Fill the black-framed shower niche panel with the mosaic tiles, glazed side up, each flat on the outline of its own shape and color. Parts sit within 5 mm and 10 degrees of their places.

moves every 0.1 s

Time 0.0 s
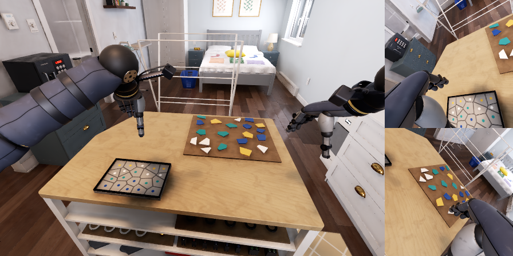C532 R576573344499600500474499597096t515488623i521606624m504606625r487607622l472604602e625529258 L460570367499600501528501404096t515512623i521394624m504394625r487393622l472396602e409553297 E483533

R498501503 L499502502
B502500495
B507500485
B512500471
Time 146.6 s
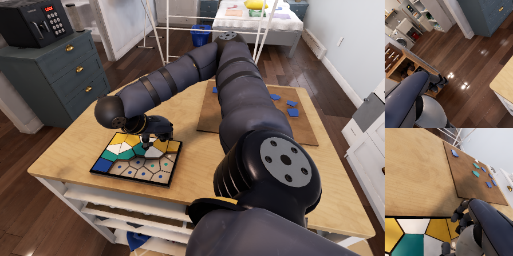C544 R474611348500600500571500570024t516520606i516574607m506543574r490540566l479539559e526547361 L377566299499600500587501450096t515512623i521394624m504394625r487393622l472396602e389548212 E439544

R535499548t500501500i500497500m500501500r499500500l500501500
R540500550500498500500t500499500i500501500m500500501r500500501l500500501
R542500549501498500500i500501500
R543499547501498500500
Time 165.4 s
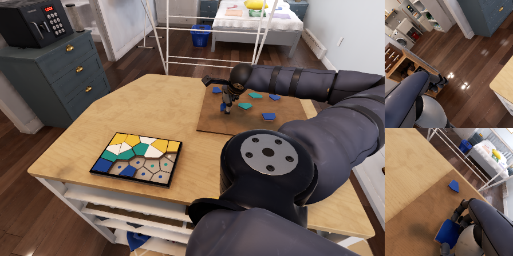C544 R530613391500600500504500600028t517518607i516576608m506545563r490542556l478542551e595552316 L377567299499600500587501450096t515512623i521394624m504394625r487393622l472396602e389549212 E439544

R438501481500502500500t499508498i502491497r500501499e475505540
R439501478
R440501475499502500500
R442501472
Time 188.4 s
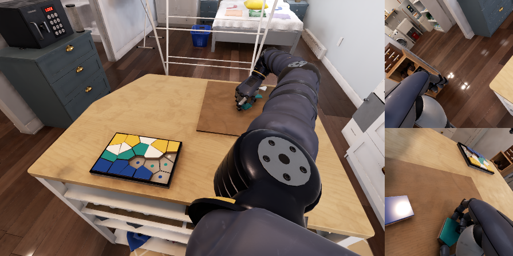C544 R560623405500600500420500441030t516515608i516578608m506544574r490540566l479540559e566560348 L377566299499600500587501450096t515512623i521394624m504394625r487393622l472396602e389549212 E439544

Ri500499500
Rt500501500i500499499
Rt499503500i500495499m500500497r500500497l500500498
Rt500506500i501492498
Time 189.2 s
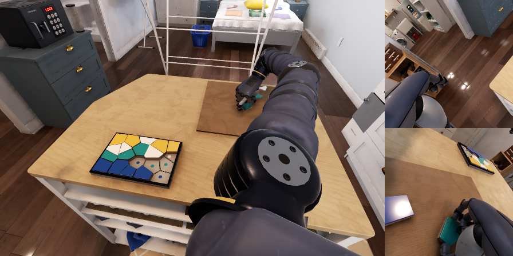C544 R560623404500600500420500441027t517518607i516577608m506544569r490540561l479540555e566560348 L377566299499600500587501450096t515512623i521394624m504394625r487393622l472396602e389549212 E439544

Rt500508498m500500497l500500498
R500500501m500500497r500501497l500500498
R500494501
R500488500m500500497r500501498l500501498
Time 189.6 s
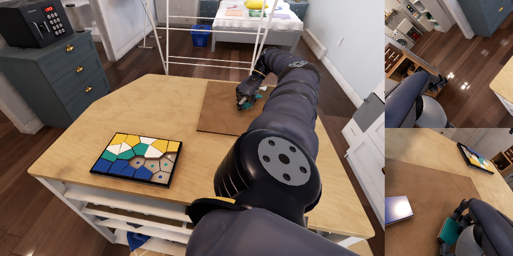C544 R560622404500600500420500440027t517518607i516577608m506544566r490541558l478540553e567560348 L377567299499600500587501450096t515512623i521394624m504394625r487393622l472396602e389549212 E439544

R496484497500497500500
R490484493500492500500
R482486486500486500500m500501499r500501499l500501499
R474489479500480500500e513505491
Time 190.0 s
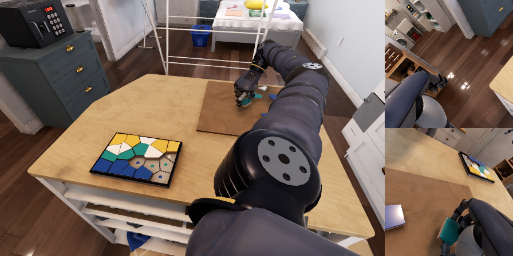C544 R556615401500600500427500432027t517518607i516577608m506544563r490541557l478541551e571560345 L377566299499600500587501450096t515512623i521394624m504394625r487393622l472396602e389549212 E439544

R465493471500472500500
R458496465500467500500r500501499
R455499463499465500500
R455500462499465500500
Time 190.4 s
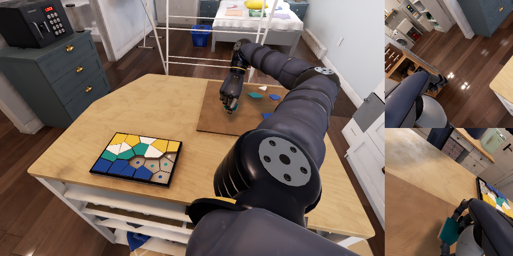C544 R539612388500600501465501406028t517518607i516577608m506545563r490543556l478542551e574561342 L377566299499600500587501450096t515512623i521394624m504394625r487393622l472396602e389548212 E439544

R454501462499464500500
R455501462499464501500
R455502462498464501500
R454502462498464500500
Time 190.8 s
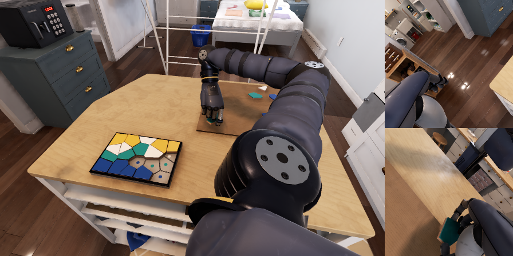C544 R519612372500600501518501402028t517518607i516577608m506545563r490543556l478542551e569558346 L377566299499600500587501450096t515512623i521394624m504394625r487393622l472396602e389548212 E439544

R454501462499465500500
R454501463499465500500
R455501463499465500500
R455501463499464500500
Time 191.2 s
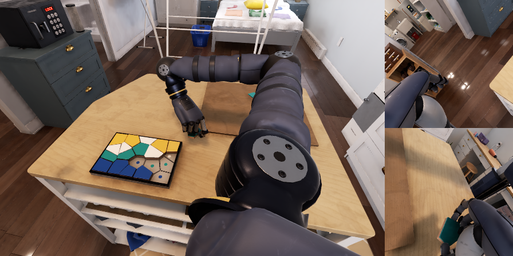C544 R499612357501600501566500425028t517518607i516577608m506545563r490543556l478542551e553556355 L377566299499600500587501450096t515512623i521394624m504394625r487393622l472396602e389549212 E439544

R455501462499465501500e447490515
R455502463499465501500e440487512
R457502465499466500500e439489508
R461503467500469500500
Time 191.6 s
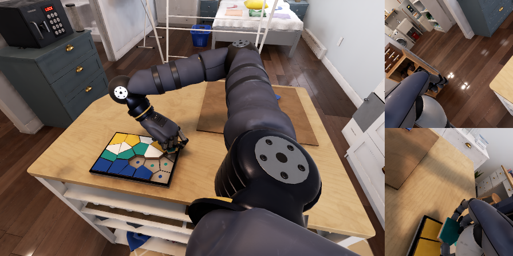C544 R479612341500600500595500468028t517518607i516577608m506545563r490543556l478542551e528551361 L377566299499600500587501450096t515512623i521394624m504394625r487393622l472396602e389548212 E439544

R468505472500474501500
R476506479499480501500e461489496
R485507488499488500500e474486496
R493507494500495500500e486490497
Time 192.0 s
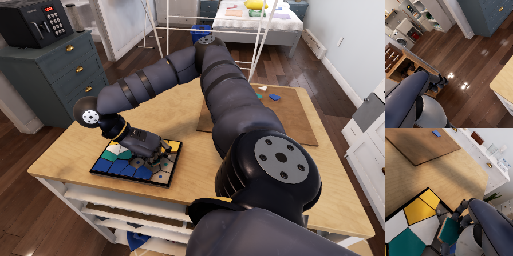C544 R468615332500600500600500499028t517518607i516577608m506545563r490543556l478542551e510549360 L378566299499600500587501450096t515512623i521394624m504394625r487393622l472396602e389549212 E439544

R497508498e495497499
R499508500t499508498e500498500
Re501498500
hold
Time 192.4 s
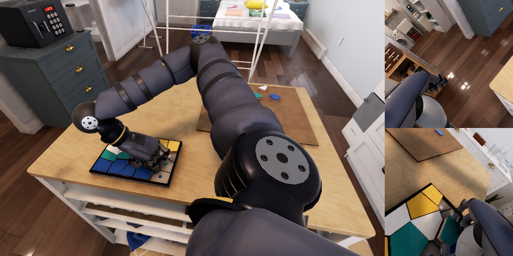C544 R467617332500600500600500500028t516518607i516577608m506545563r490543556l478542551e508548360 L377566299499600500587501450096t515512623i521394624m504394625r487393622l472396602e389548212 E439544

hold
hold
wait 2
R501501499
hold
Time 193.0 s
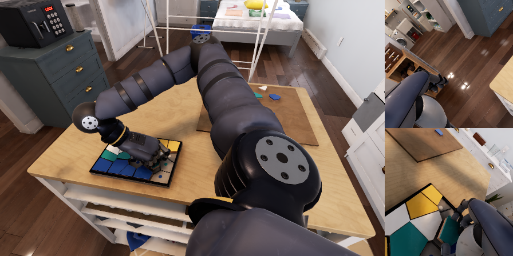C544 R468617331500600500600500499028t516518607i516577608m506545563r490543556l478542551e509548360 L377566299499600500587501450096t515512623i521394624m504394625r487393622l472396602e389548212 E439544

hold
hold
R500503499
R500505499
R500506500
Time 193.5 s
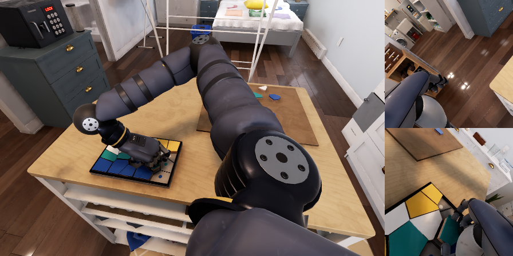C544 R468618331500600500600500499028t516518607i516577608m506545563r490543556l478542551e508548360 L377566299499600500587501450096t515512623i521394624m504394625r487393622l472396602e389548212 E439544

R500506500
R499506500
R498506500
R498506500
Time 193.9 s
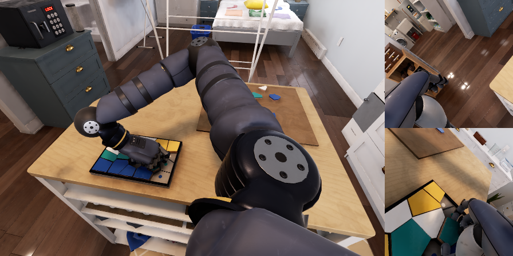C544 R467621331500600500600500499028t516518607i516577608m506545563r490543556l478542551e507549360 L377566299499600500587501450096t515512623i521394624m504394625r487393622l472396602e389548212 E439544

R499506500t500506498i501493498
R500505500t500502500i500497500
R500502500t500499500i500501500
Rt500498500i500502501
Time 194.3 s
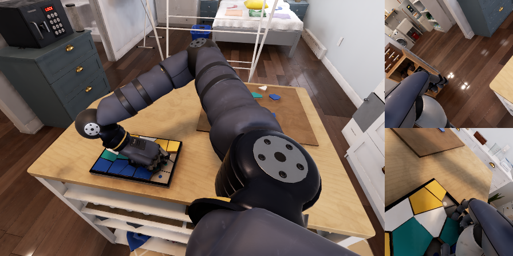C544 R467622331500600500600500499029t516517607i516578608m506545563r490543556l478542551e507550360 L377566299499600500587501450096t515512623i521394624m504394625r487393622l472396602e389548212 E439544

Rt499498501i499502502
hold
R500500500t500499501
R500492500i500501501
R500482498
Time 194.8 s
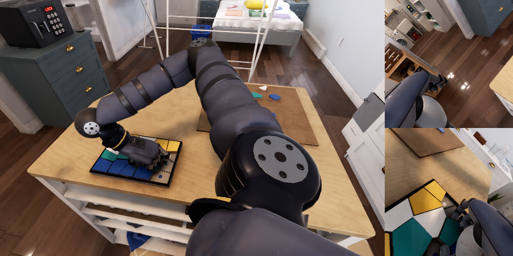C544 R467620331500600500600500499032t515515608i515580610m506545563r490543556l478542551e507549360 L377566299499600500587501450096t515512623i521394624m504394625r487393622l472396602e389548212 E439544

R500474490i500500499m500499504r500500503l501498502
R501473483m500499506r500499504l500499503
R500483487m500500506r500498507l501498506
Rm500500506l500500504
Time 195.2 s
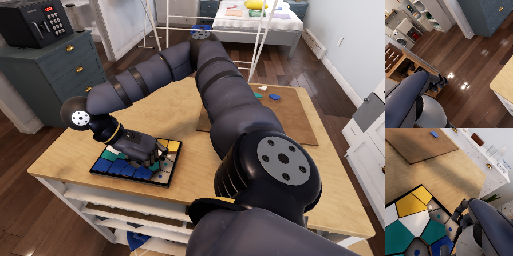C544 R467610327500600500600500500032t515515608i515580609m506544568r490541560l478540554e507546360 L377566299499600500587501450096t515512623i521394624m504394625r487393622l472396602e389548212 E439544

R500501500m500500505r500500503l500500502
Rr500500502l500500502
R501501501500501500500i500499500m500500502r500499503l501499503
R503501502500504500500t500503500i500497500m500499500r500499502l501499502
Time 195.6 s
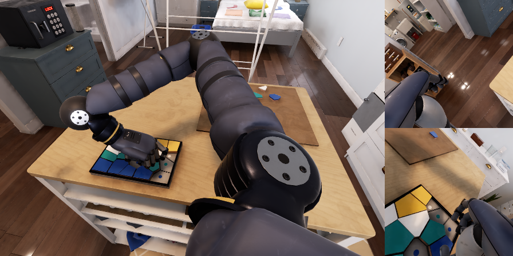C544 R467610327500600500600500499031t515515608i515580609m506544573r490540565l478540558e507546359 L377566299499600500587501450096t515512623i521394624m504394625r487393622l472396602e389548212 E439544

R507501505500508500500t500500499i500499500m500500501r500500501l500499501
R515501511500515500500t500502500i500498500m499500500
R522501516500522500500t501504500i501496499m500500497r500500498l500501498e537499504
R530501521500529500500t500500499i500501498m500500501r500500501l501500500
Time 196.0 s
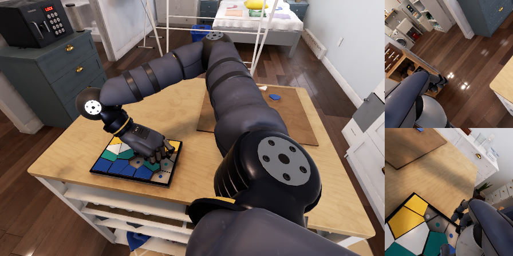C544 R473610331500600500597500478027t516517608i516576609m506544573r490540565l478539559e518547361 L378566299499600500587501450096t515512623i521394624m504394625r487393622l472396602e389548212 E439544

R535500525500534500500t500498499m500500501
R538501527500537500500m500500502
R538501527500537500500l500500501
R537500527500537500500
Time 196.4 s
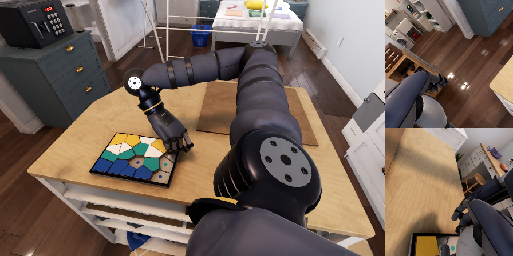C544 R489610342500600500572500431030t516516607i516579607m506543574r490540566l479539559e544552358 L377566299499600500587501450096t515512623i521394624m504394625r487393622l472396602e389549212 E439544

R537500527500537500500
R537501526500537499500
R537501526500537499500
R537501527501537499500e542518472
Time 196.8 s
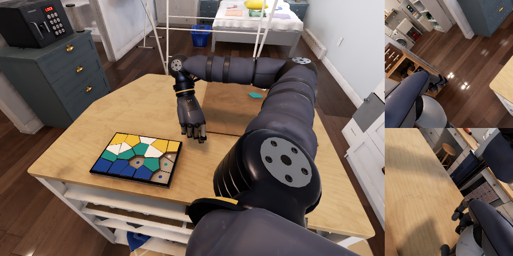C544 R505610353500600499524499403030t516515607i516579607m506543574r490540567l479539560e567559348 L377566299499600500587501450096t515512623i521394624m504394625r487393622l472396602e389549212 E439544

R537501527501537500500e536520472
R537501526500537500500e531512473
R537501526500537499500e528500474
R537501527500537499500e525496475
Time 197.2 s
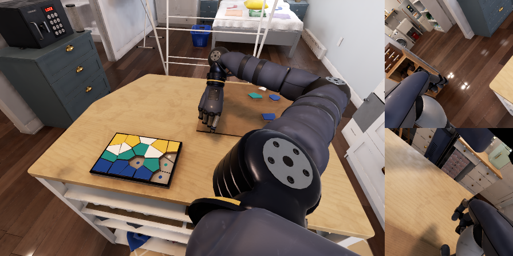C544 R522610364500600499468499405030t516515607i516579607m506543574r490540567l479539560e581564335 L377567299499600500587501450096t515512623i521394624m504394625r487393622l472396602e389549212 E439544

R537501527501536500500e522499476
R537500527501536500500e519503477
R537500527501537499500
R537501527500537499500
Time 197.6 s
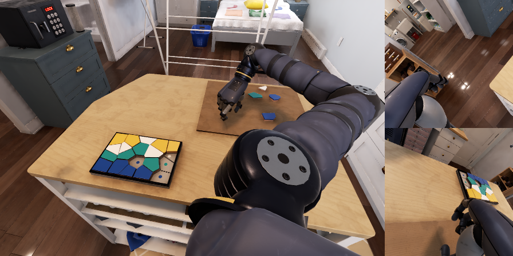C544 R538609376500600500423500436030t516515607i516579607m506543574r490540567l479539560e589564326 L377566299499600500587501450096t515512623i521394624m504394625r487393622l472396602e389548212 E439544

R537501527500537500500
R536501527501537500500
R537501527501537499500
R537501527501537499500
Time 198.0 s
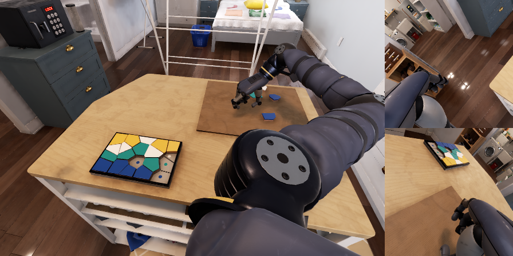C544 R555609388500600499401500487030t516515607i516579607m506543574r490540567l479539560e593565319 L377566299499600500587501450096t515512623i521394624m504394625r487393622l472396602e389548212 E439544

R537501527501537500500
R536501527501537500500
R536501527500537499500
R537501527500537499500e502503496
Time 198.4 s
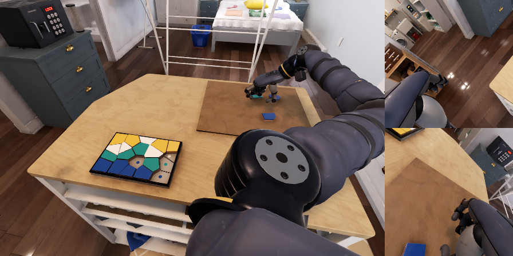C544 R571609399499600499409500542030t516515607i516579607m506543574r490540567l479539560e596564314 L377566299499600500587501450096t515512623i521394624m504394625r487393622l472396602e389548212 E439544

R537501527501537499500
R536501528501537499500
R536501527501537499500
R534502527501536499500
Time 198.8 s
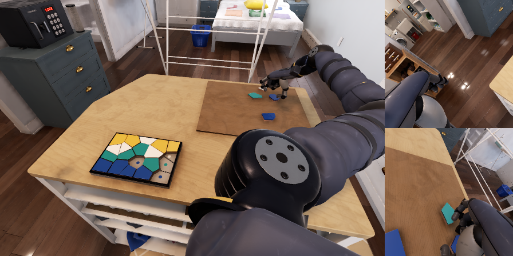C544 R588609410499600499445500584030t516515607i516579607m506543574r490540567l479539560e596564314 L377567299499600500587501450096t515512623i521394624m504394625r487393622l472396602e389549212 E439544

R532503525501533499500
R526504521500527499500
R519505516500520499500
R511505510500512499500
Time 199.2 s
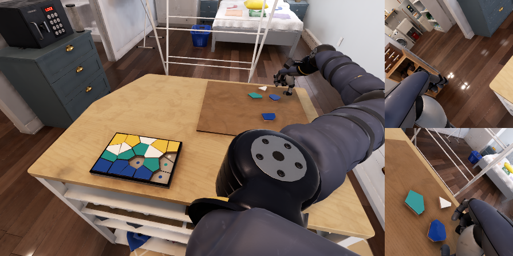C544 R600610419499600499484500599030t516515607i516579607m506543574r490540567l479539560e594561318 L377567299499600500587501450096t515512623i521394624m504394625r487393622l472396602e389549212 E439544

R504504505501506499500
R501503501501503499500
hold
hold
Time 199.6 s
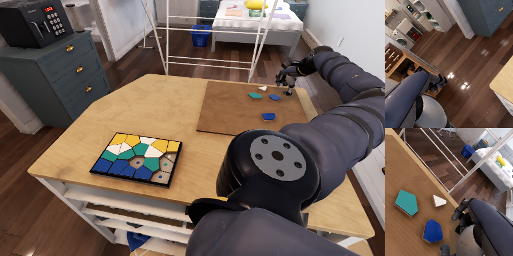C544 R601611420500600500490500600030t516515607i516579607m506543574r490540567l479539560e594560318 L377567299499600500587501450096t515512623i521394624m504394625r487393622l472396602e389549212 E439544

hold
R500501499500498500500
R499501498500496500500
R499501497
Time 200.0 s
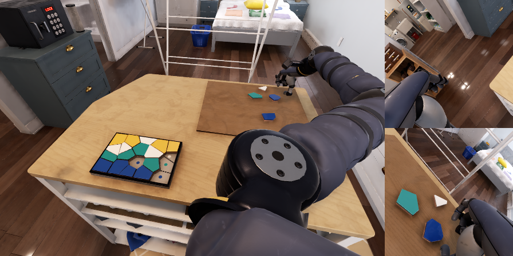C544 R601611420500600500487500599030t516515607i516579607m506543574r490540567l479539560e594561318 L377567299499600500587501450096t515512623i521394624m504394625r487393622l472396602e389549212 E439544

R500501498500498500500
R500501499
hold
hold
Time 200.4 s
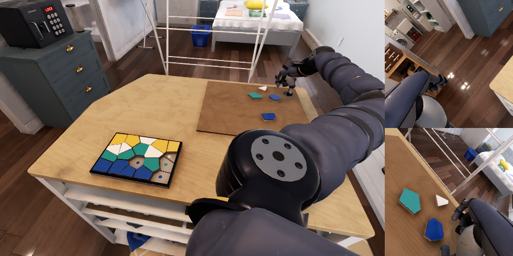C544 R601611419500600500485500599030t516515607i516579607m506543574r490540567l479539560e594561317 L377567299499600500587501450096t515512623i521394624m504394625r487393622l472396602e389549212 E439544

hold
R490511502500502500500
R482520504500504500500
R486522504
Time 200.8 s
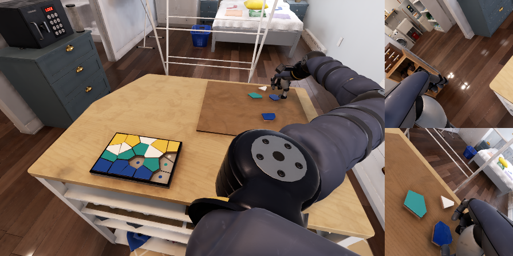C544 R596617420500600500489500599030t516515607i516579607m506543574r490540567l479539560e594561318 L377567299499600500587501450096t515512623i521394624m504394625r487393622l472396602e389549212 E439544

R495519502
R500514500
R501509499
R500505499
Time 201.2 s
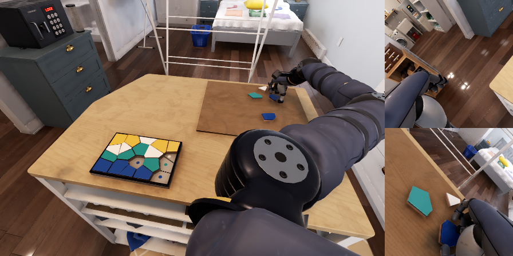C544 R596622421500600500489500599030t516515607i516579607m506543574r490540567l479539560e593563319 L377566299499600500587501450096t515512623i521394624m504394625r487393622l472396602e389549212 E439544

hold
hold
Rt501503499i501495500
Rt502509499
Rt501506499i501495500
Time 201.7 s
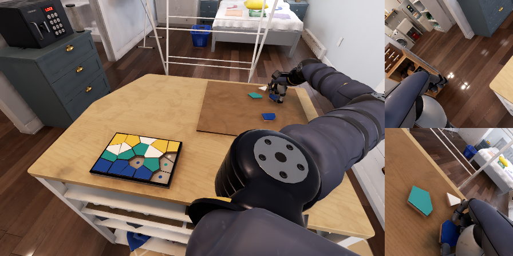C544 R596622420500600500489500599025t516519607i517575607m506543574r490540567l479539560e594564319 L377567299499600500587501450096t515512623i521394624m504394625r487393622l472396602e389549212 E439544

Rt500501500i500495500
Ri500498500r500500499
Rt499502499i500496499m500500498r500500497l500500498
Rt500503499m500500497l500500497
Rt500505499m500500497r500500497
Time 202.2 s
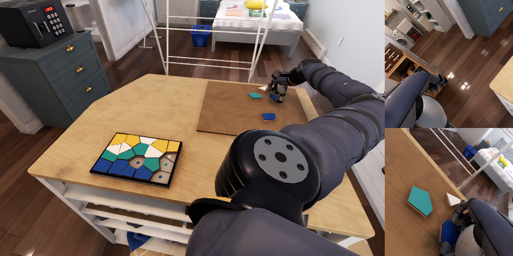C544 R596622421500600500489500599024t516519607i516574608m506544572r491540564l479539558e594564319 L377567299499600500587501450096t515512623i521394624m504394625r487393622l472396602e389549212 E439544

Ri501495499m500500497r500500497l501500497
Rt500506498i501494498m500500497
Rm500500497r500500497l500501498
R501500500
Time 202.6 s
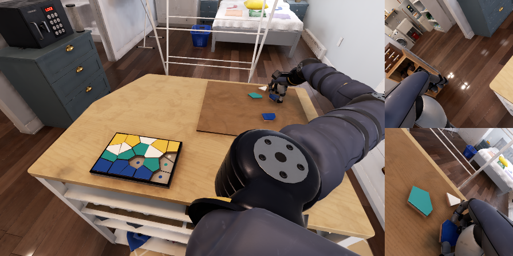C544 R596622421500600500489500599024t516520607i517574608m506544569r491540561l479539555e594564319 L377567299499600500587501450096t515512623i521394624m504394625r487393622l472396602e389549212 E439544

R500494500t501508498i501492497m500500497r499501497l500501498
R499488500
R494485500m500500497r500501498l500501498
R488486499500499500500
